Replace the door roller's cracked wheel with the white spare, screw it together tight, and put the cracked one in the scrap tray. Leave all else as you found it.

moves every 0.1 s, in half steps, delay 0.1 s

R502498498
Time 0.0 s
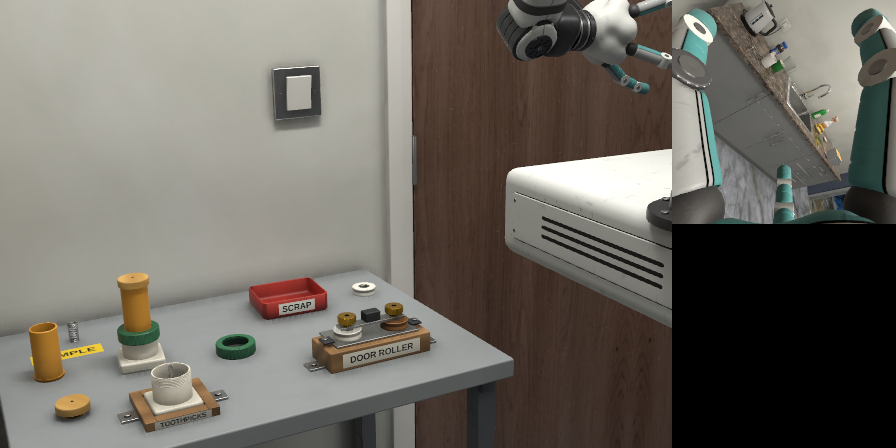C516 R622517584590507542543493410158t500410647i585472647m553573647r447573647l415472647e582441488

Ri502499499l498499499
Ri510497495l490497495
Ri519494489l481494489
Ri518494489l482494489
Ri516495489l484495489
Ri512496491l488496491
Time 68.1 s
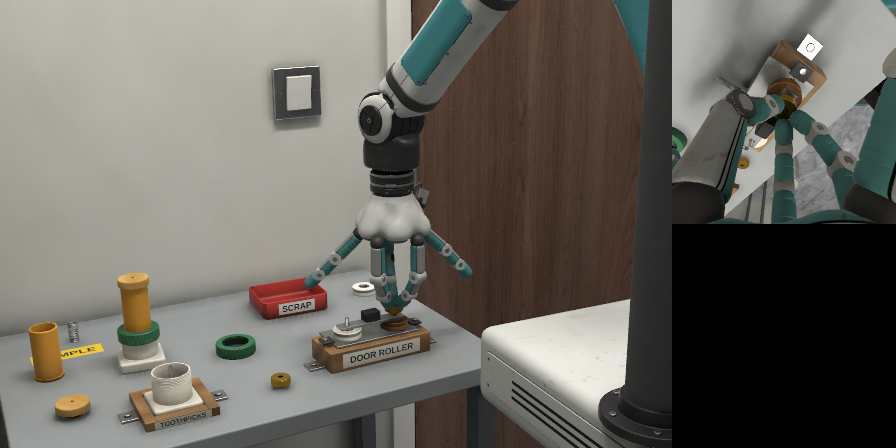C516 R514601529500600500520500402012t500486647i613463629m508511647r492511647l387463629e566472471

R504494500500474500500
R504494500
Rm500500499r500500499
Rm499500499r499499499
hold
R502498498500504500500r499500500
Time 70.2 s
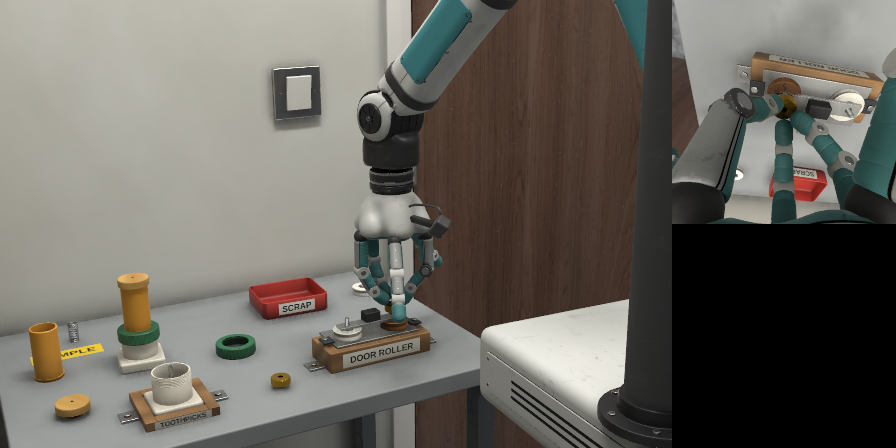C516 R514600529500600500409500541012t500486647i613463629m508512647r492511646l387463629e566472471

R502498500500604500500
R502498500500604500500
R504498500500602500500
R504498498500602500500
R502498498502604500500
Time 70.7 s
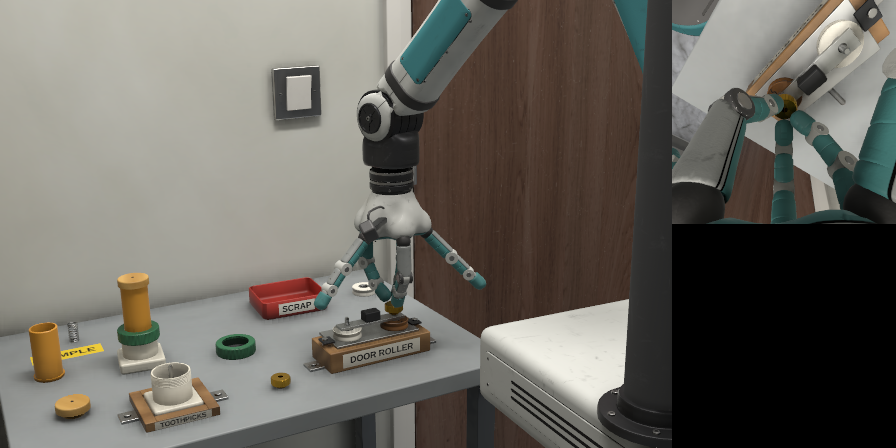C516 R515600529500600500485500599012t500486647i613463629m508512647r492511646l387463629e566472471

R502498498502604500500
R502498500500604502500
R502498500500604502500
R502498500500604500500
R502498498500604500500
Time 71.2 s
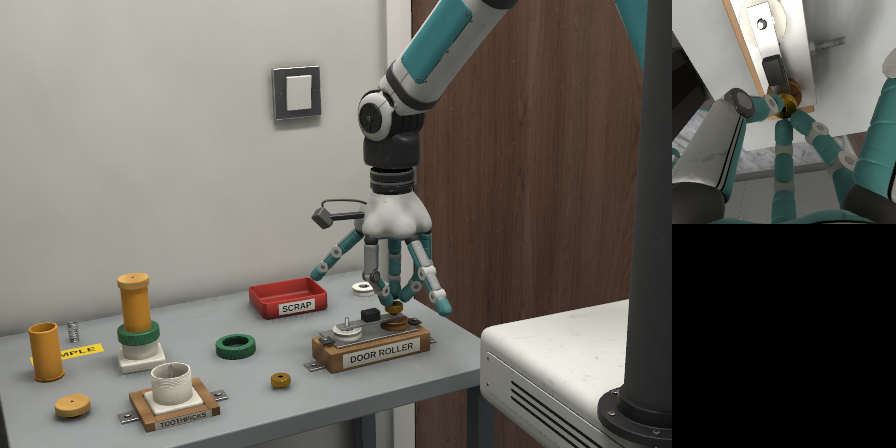C516 R515600529500600500575500567012t500486647i613463629m508512647r492511646l387463629e567472471

R504498498500602500500
R504498500500602500500
R502498500500604500500
R502498498500604500500
R502502498502580500500
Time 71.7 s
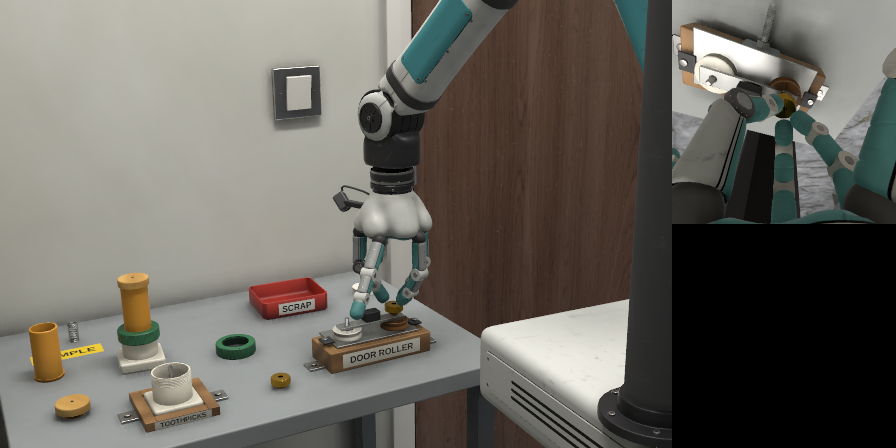C516 R515600529500600500597500474012t500486647i613463629m508512647r492511646l387463629e567472471

R502510500502538500500
R502510500500486500500
R502506500500434500500
R502506500500404500500t500501500
R502506500500394500500
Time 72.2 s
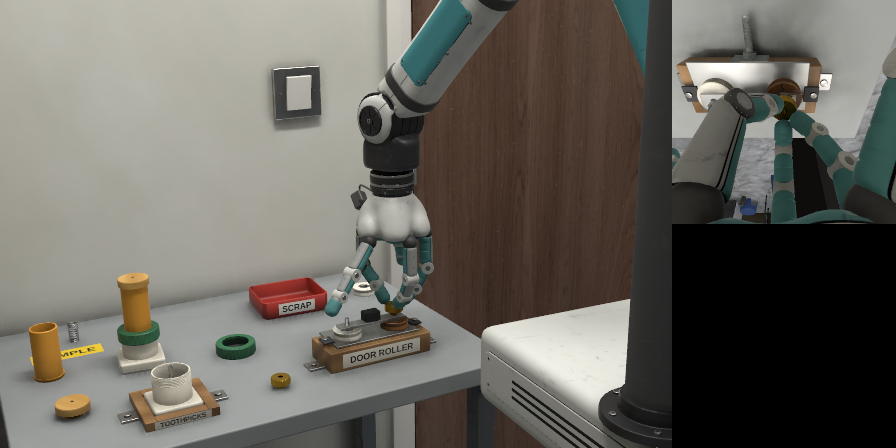C516 R515601529500600500592500460012t500486647i613463629m508512646r491511646l387463629e566472471

R502506498500394500500m501499501r501500501
R504508498500394500500
R504508500498394500500
R502508500498394500500t500499500
R502508498498392500500m501499500
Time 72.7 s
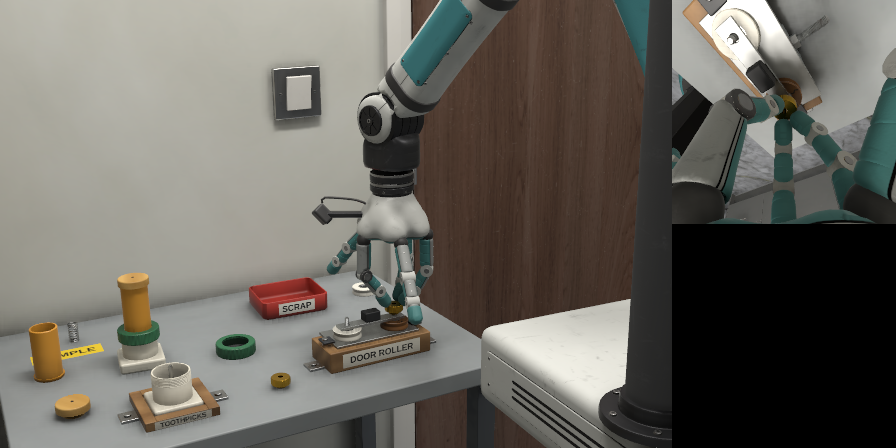C516 R515601529500600500584500555011t500486647i613463629m508512647r491511647l387463629e566472471

R502508498500392500500r502501500
R502508498500394500500
R502508498498394500500m502499500r502502500
R502508498498394500500
R504508498498394500500
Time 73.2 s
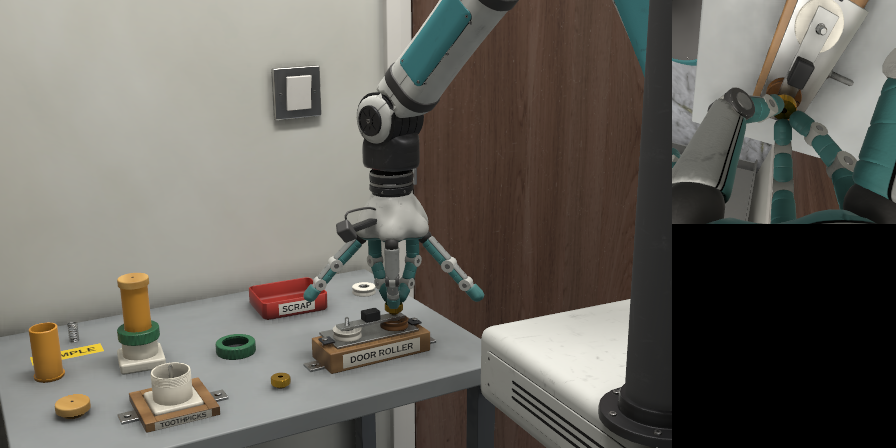C516 R514601530500600501499499600011t500486646i613463629m507512646r491510646l387463629e566472471

R504508498498394500500r502503501
R504508498498394500500
R504508496500394500500m502499501
R504508496500394500500r502503501
R504508498498394500500
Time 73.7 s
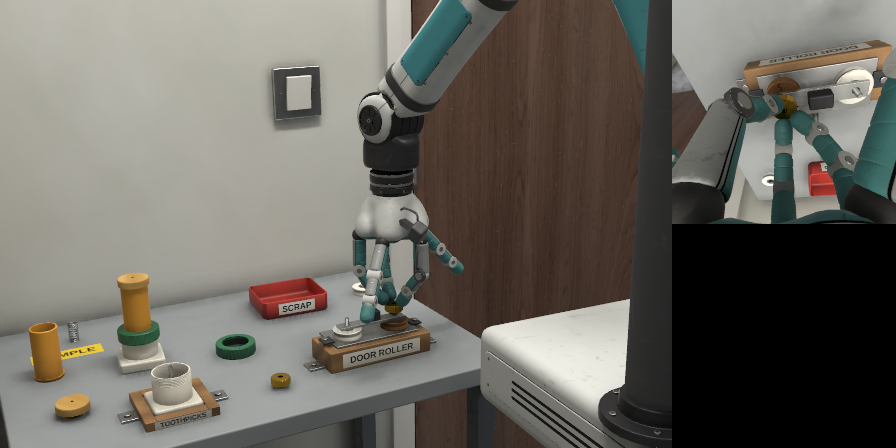C516 R514601530500600501416500554012t500486646i613463629m508511646r492511646l387463629e566472471

R504508498498394498500
R504508498500394498500t500500501
R506508497500394500500
R506508497500394500500r500502501
R504508498500392500500
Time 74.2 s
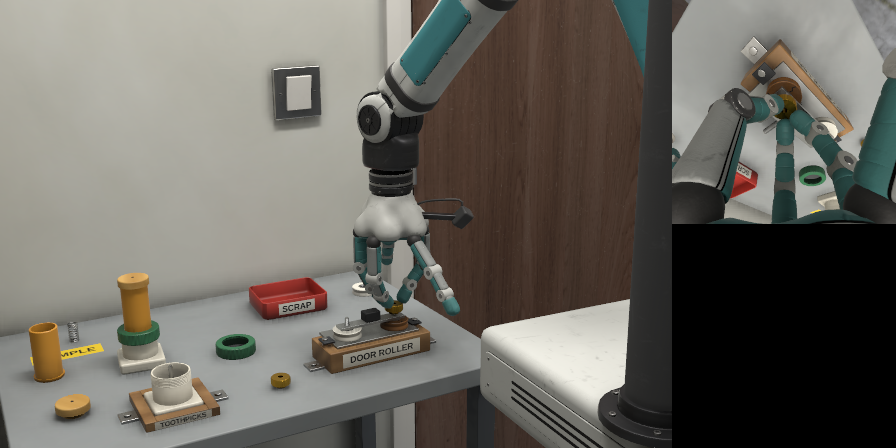C516 R514601529500600500409500459012t500486647i613463629m508511647r493512647l387463629e566472471

R504510498500392500500
R504510500500394500500
R504510500500394498500r499501500
R504510500500394498500t500499500
R504510500500394500500
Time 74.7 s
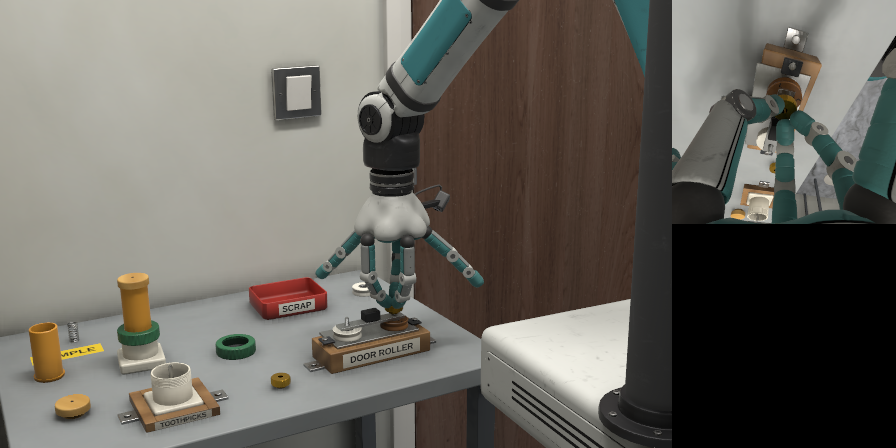C516 R514601529500600500485500401012t500487647i613463629m508512647r493512647l387463629e566472471

R504508500500404500500
R504500500500442500500m503498500r499500501
R504494500
R502494500r500499500
R502494500m499501500
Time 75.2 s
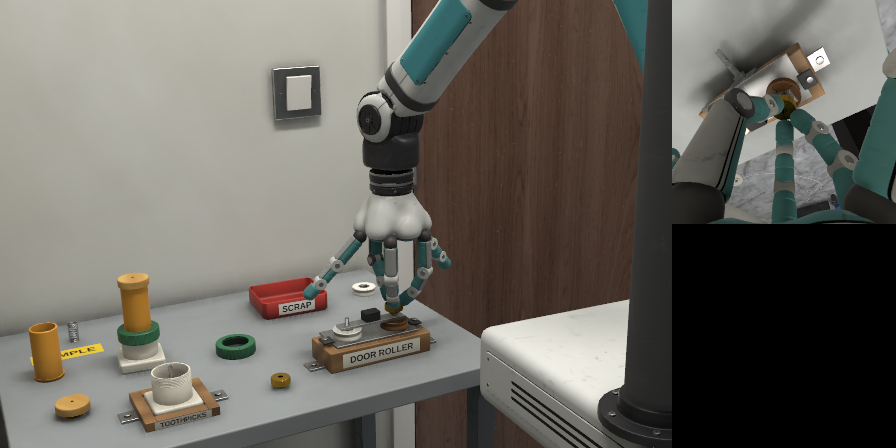C516 R515601529501600500548500412013t500486647i613463629m510510647r491513647l387463629e566472471

hold
hold
R504498498500542500500m499501500
R502498498500588500500
R502500500500602502500
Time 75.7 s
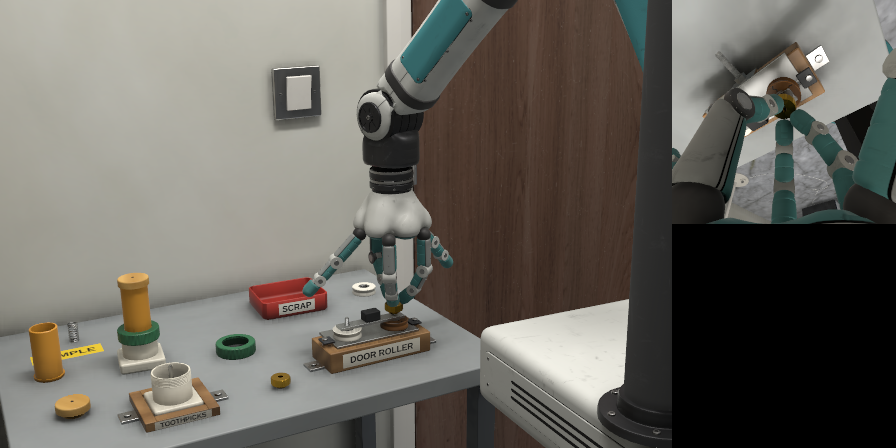C516 R515600529500600500536500407012t500486647i613463629m509511647r492512647l387463629e567472471

R502500500500602500500
R504498498500604500500
R502498498500604500500
R502498500500604500500
R502498500500604500500
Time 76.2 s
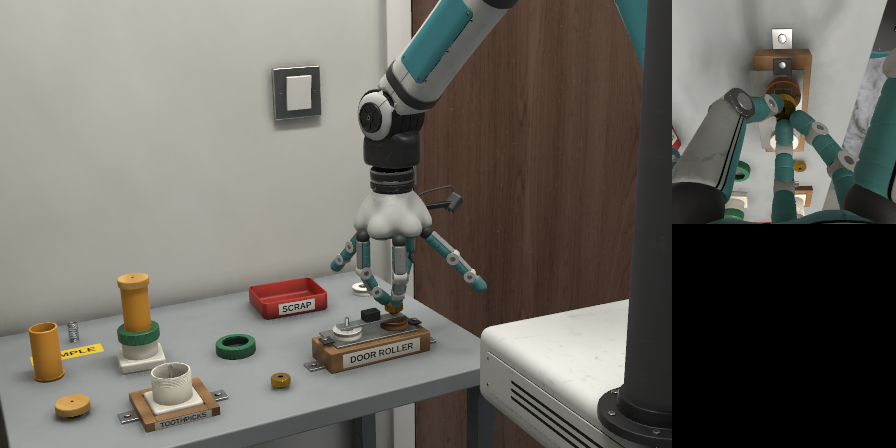C516 R515600529500600500442500419012t500486647i613463629m508511647r492512647l387463629e567472471

R502498500500604500500
R504498498500604500500
R504498498500604500500
R502498500500604500500
R502500500500602500500
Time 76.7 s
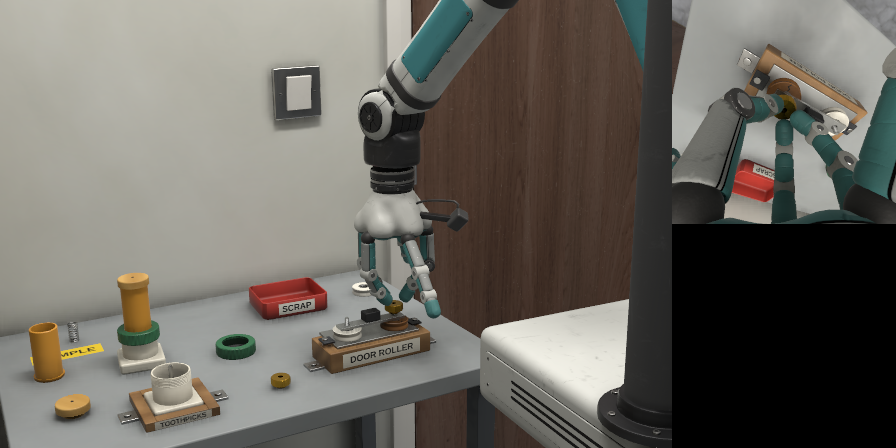C516 R515600529500600500400500505012t500486647i613463629m508511647r492512647l387463629e567472471

R502500500500602500500
R502498498500604500500
R502498498500604500500
R504498500500604500500
R504498500500604500500
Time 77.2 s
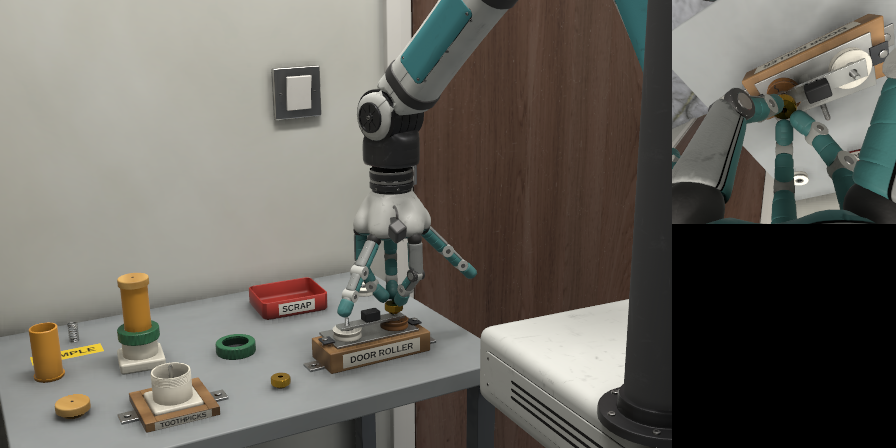C516 R514600529500600500449500586012t500486647i613463629m508511647r492512647l387463629e567472471

R502498500500604500500
R502498498500604500500
R502498498502604500500
R504498500502602500500
R504498500500602500500
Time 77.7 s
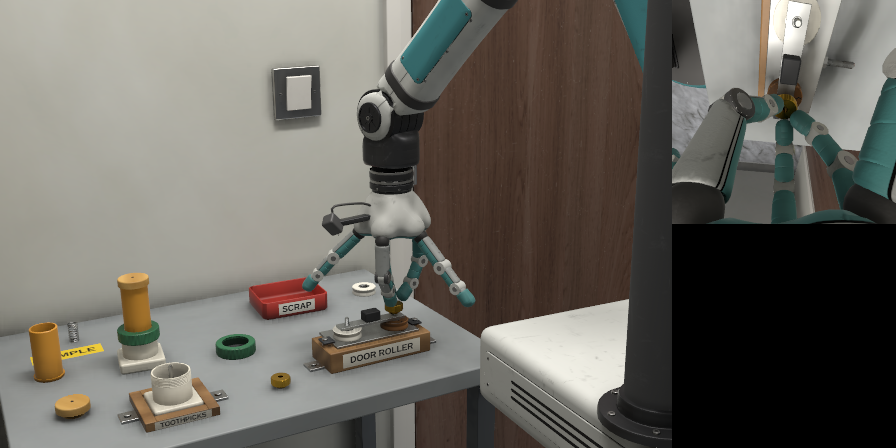C516 R514600529500600500545500589012t500486647i613463629m508511647r492512647l387463629e567472471

R502498500500604502500
R502498498500604502500
R502498498500604500500
R502498500500604500500
R502498500500604500500
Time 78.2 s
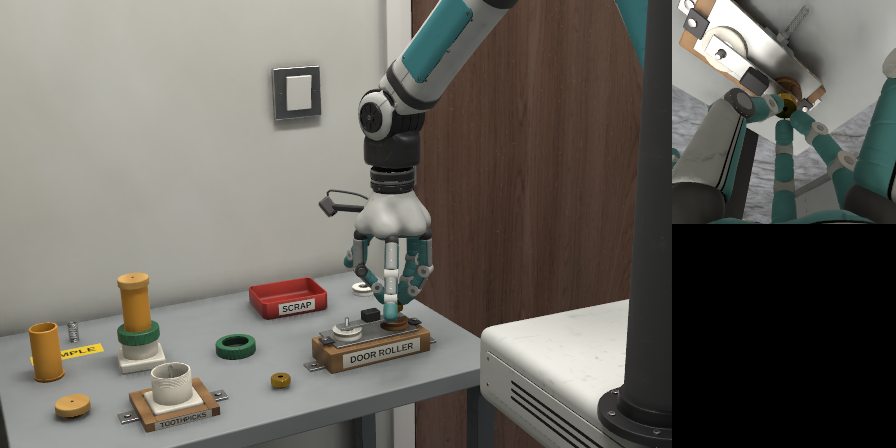C516 R515600529500600500599500511012t500486647i613463629m508511647r492512647l387463629e567472471

R504498498500602500500
R504504498500576500500
R502510498500534500500
R502510500500480500500
R502508500500428500500
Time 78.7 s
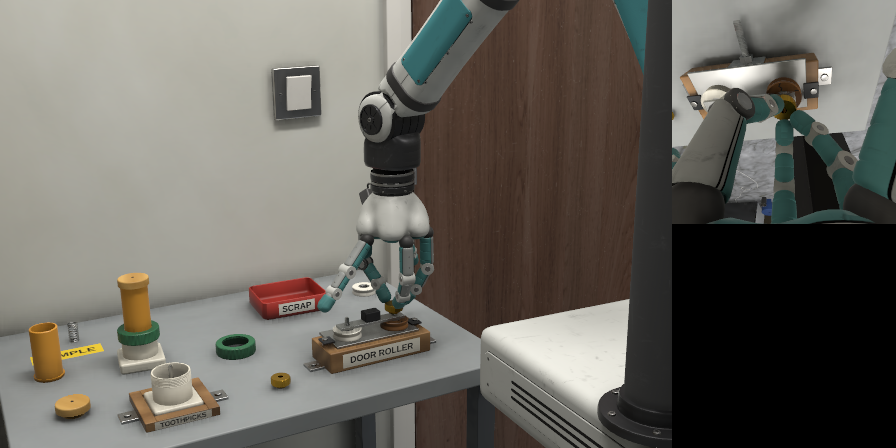C516 R515601529500600500581500441012t500486646i613463629m508511647r492512647l387463629e566472471

R502508500500402500500
R502508498500394500500r501499499
R502508498500394500500m501499500
R502508498500394500500
R502508498500394500500
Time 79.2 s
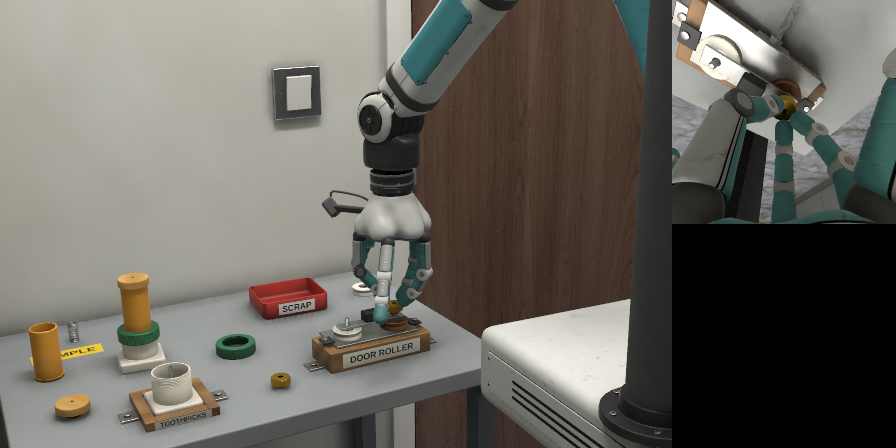C516 R515601529500600500598500520012t500486646i613463629m508512646r491512647l387463629e566472471

R504508498500394500500r501498500
R504508498498394500500
R504508498498392500500t500499501
R502508498500392500500m501498500r501498499
R504508498500394500500
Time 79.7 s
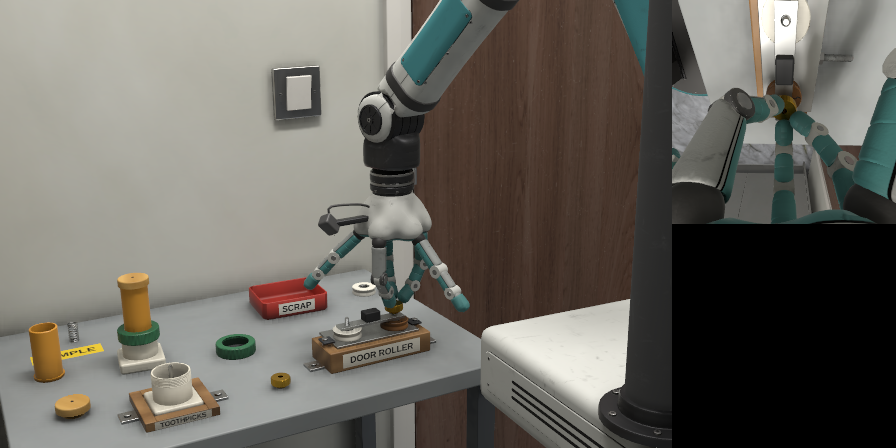C516 R514601530500600500536500593012t500486646i613463629m508512646r491512647l387463629e566472471

R504508498500394500500
R504508498500394500500m501499501r502498499
R504508498500394498500
R504508498500394498500
R504508498498394500500t500499501
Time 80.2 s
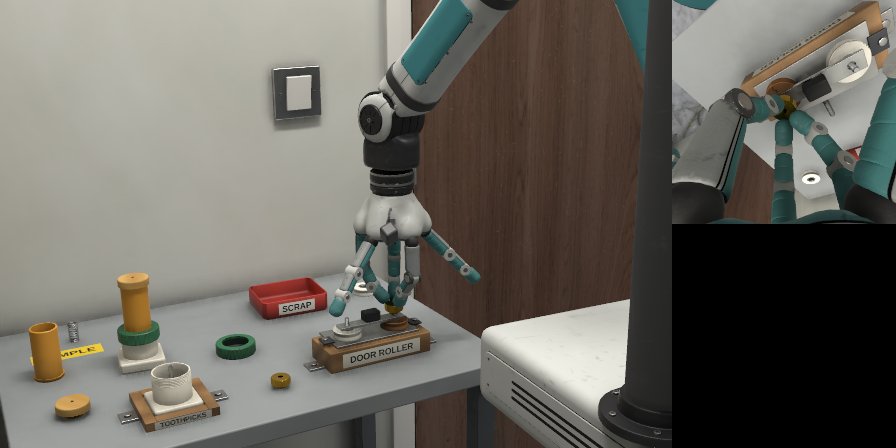C516 R514601529500600501442499581011t500486647i613463629m508511647r492511647l387463629e566472471

R504508498498394500500m502499500
R504510500500394500500
R504510500500424500500
R504508498500468500500m502500500
hold
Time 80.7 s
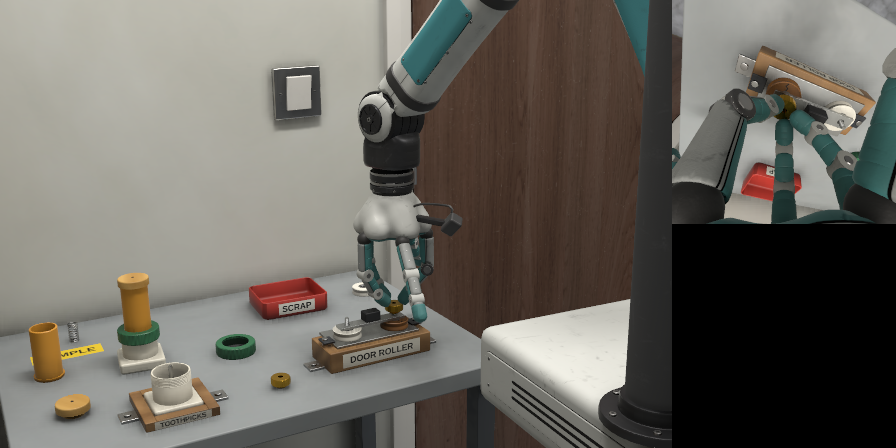C516 R514601529500600500400500505011t500486647i613463629m508511647r492511646l387463629e566472471

hold
R504500500t500496501m502502501r499500500
R504490500500506500500t500492500m504506500r497504499
R504490500500542500500t500487500m505508500r494507499
R502494498500580500500t500491499m504507500r494508500
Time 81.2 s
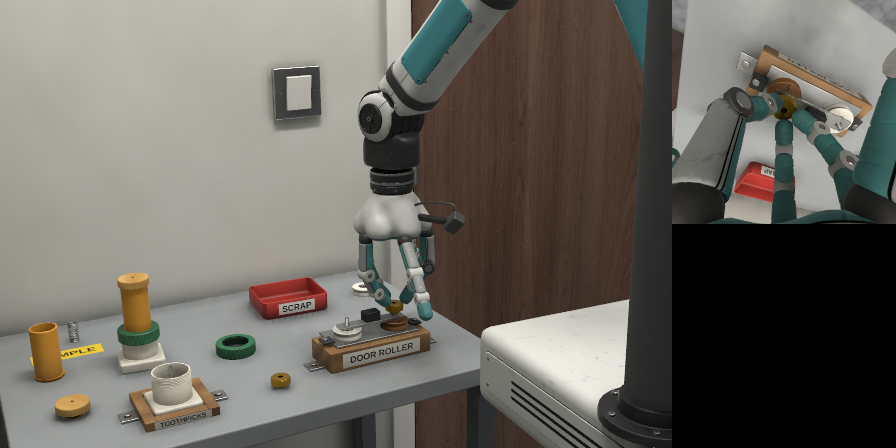C516 R514600529500600500400500505016t500483647i613463629m511512647r491512646l387463629e567472471

R502498498500598500500t500496500
R502498500500604500500
R504498500500604500500t500501500
R504500498500596500500m500501500
R502508498500558500500
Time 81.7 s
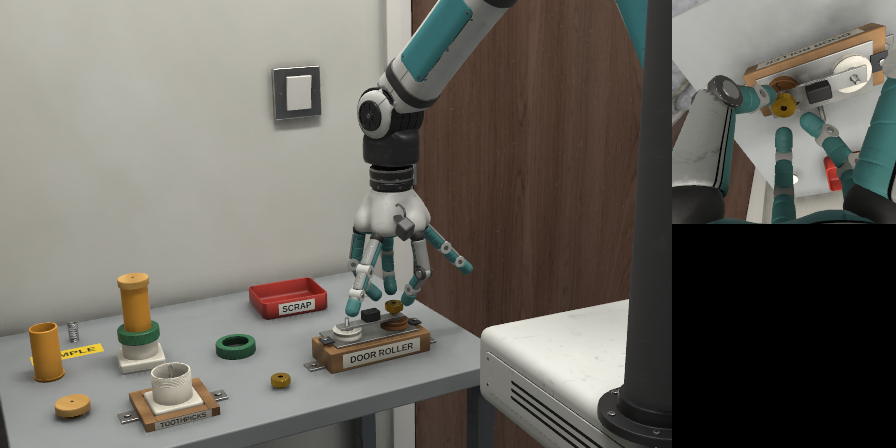C516 R515600529500600500441500581033t500475647i613463629m515519647r486520646l387463629e567472471

R502516500500520500500
R502518500
R502514500
hold
R504500498
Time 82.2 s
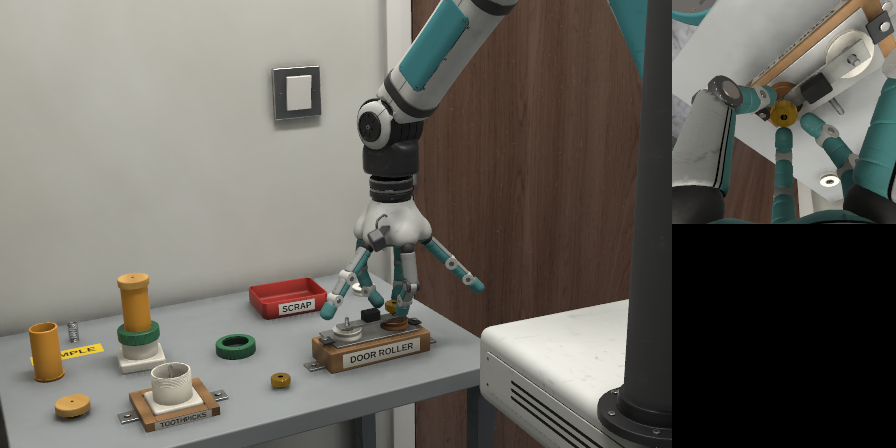C516 R514603529500600500464500593033t500475647i613463629m515520647r486520646l387463629e565473473

hold
hold
Rt500502500m499498500r501499500
Rt500505500m496495500r503496500
Rt500508500r505494500
Rt500505500m496495499r503496500
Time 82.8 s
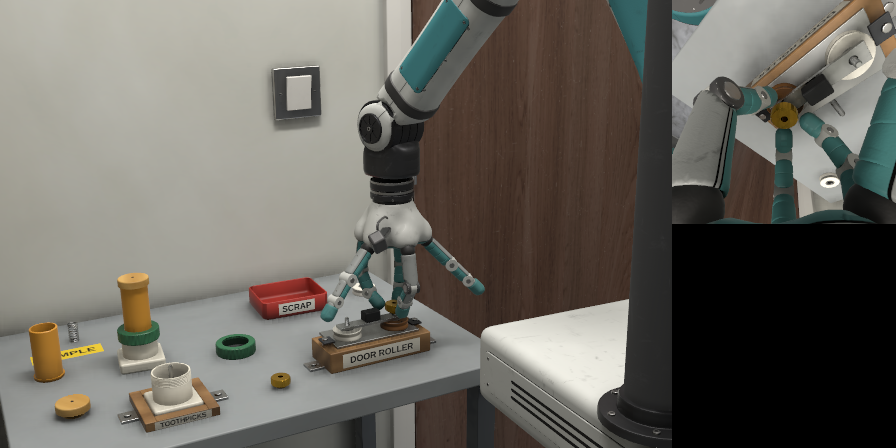C516 R515604529500600500464500593030t500477647i613463629m514518647r486519646l387463629e565473473

Rt500505500m496495499r503496500
Rt500503498i499500501m497496498r502497498
Rt500509494i495502504m495493495r505493495l503501503
Rt500513492i494502505m493490493r507491493l506502506
R502500500500496500500t500510494i494502505m494492494r505493495l507503506
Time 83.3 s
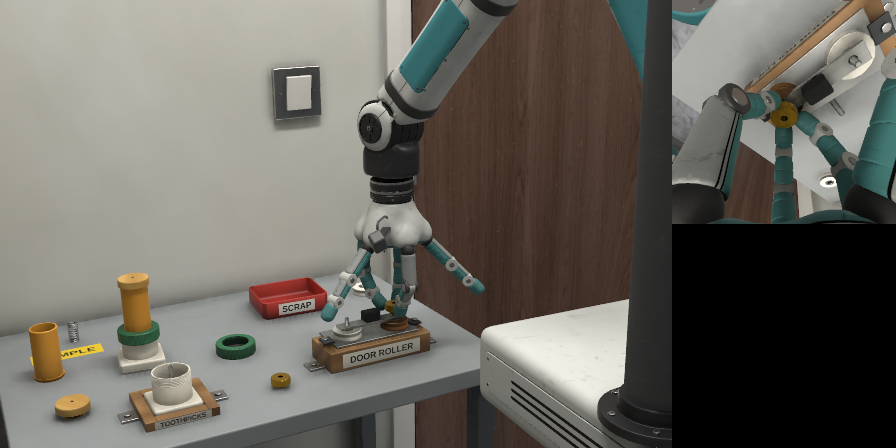C516 R515604529500600500464500593021t500482647i612464630m511515647r489515647l388463630e565473473

R502498500500476500500t500509495i494502505m494492495l507503506
R502496498500458502500i494502505r505494496l506502505
R502494498500458502500t500510495i494502504r506493496l506502505
R504494500500470500500t500512494i494502504m494491495r507492495l506502504
R502494500500484500500t500513493i494502504m493490494r508491494l503501502
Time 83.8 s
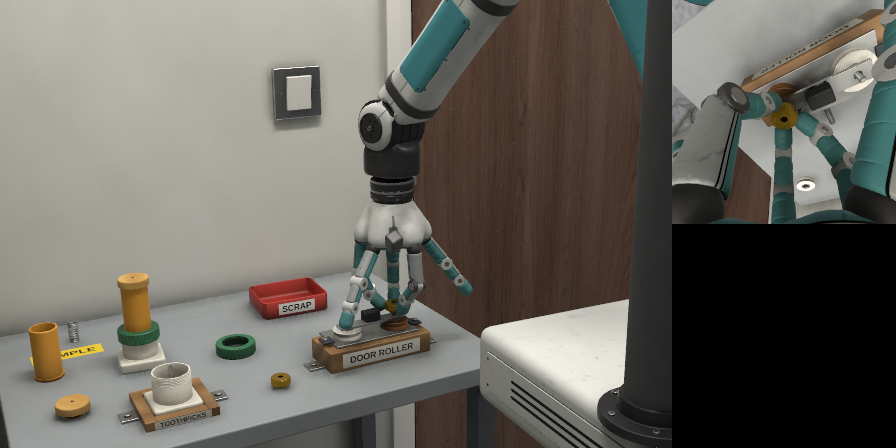C516 R514603529500600500442500582020t500482646i602467638m511515646r489515646l397467638e565473472

R502492500t500514492i493502504m492489493
R502488498i493502504l503501502
R502486498i493502504r508490494l503501502
R502484500
R502484500
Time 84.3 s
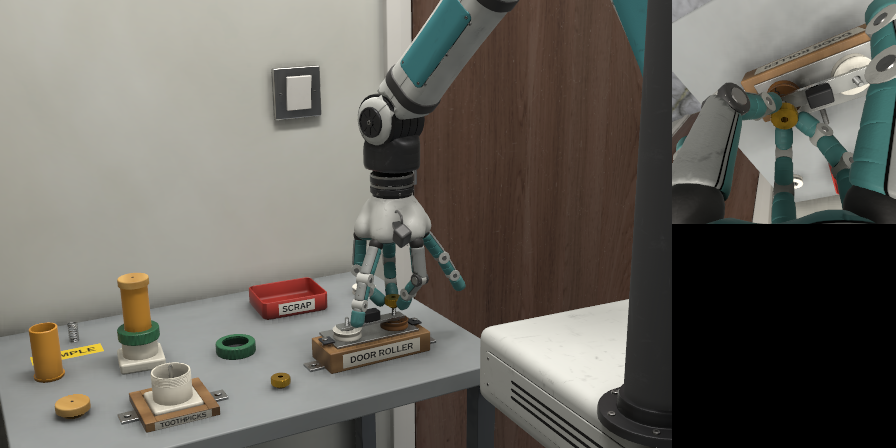C516 R514601529500600500437500577020t500483646i593470643m511515646r489515646l403468642e566472471

R504490500
hold
hold
hold
R495486511
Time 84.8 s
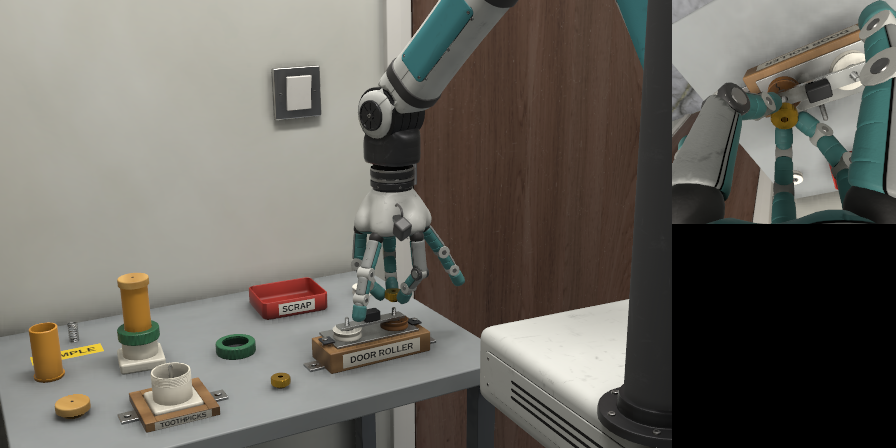C516 R515599529500600500437500578020t500483646i590471645m511515646r489515646l403469642e567472471

R487478528500502500500
R472490555500504500500
R458510579500504500500
R453536589500504500500
R457556585502504500500
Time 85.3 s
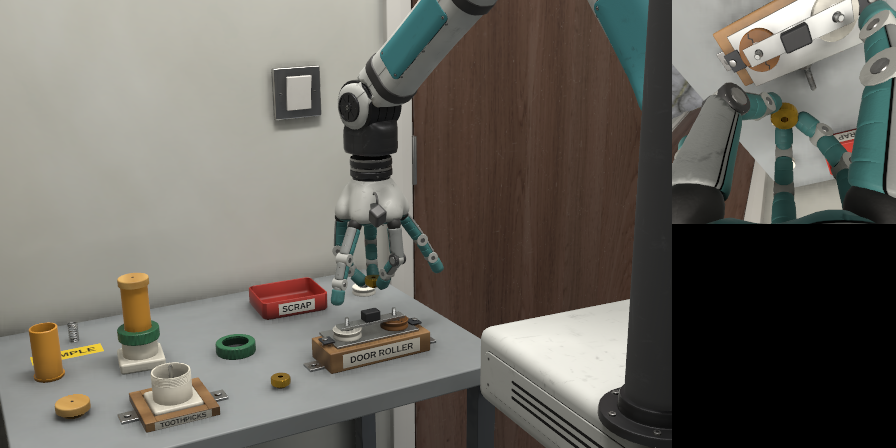C516 R507599544500600499439501579020t500483646i590471645m511515646r489515646l403469642e562476478

R470566561502504500500
R484566536
R493552515
R500536502
R502516498
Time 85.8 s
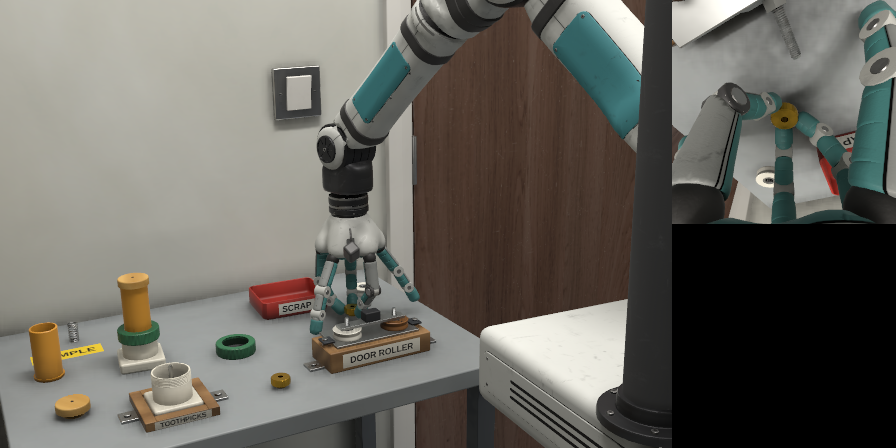C516 R500616556501600500441501580020t500483646i590471645m511515646r489515646l403469642e551490493

hold
R502498500500500502500
hold
hold
R502498498t500510495i499500500m494491495r507493495
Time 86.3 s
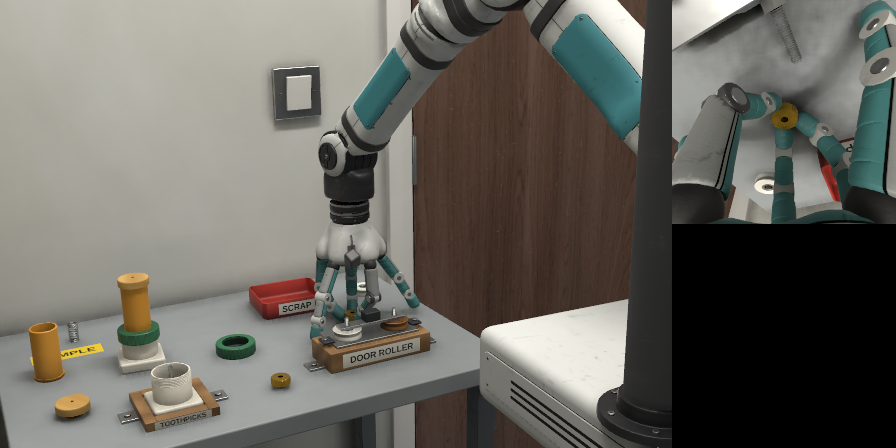C516 R500618556500600500441500580020t500483646i590471645m511515646r489515646l403469642e551491494

R502500498t500503498m498497498r502497498
Rt500499500i501500500m500501500r499500500
Ri501500500m500501500r499500500
Rr500501500
R502494500t500500499m501501500r500501500
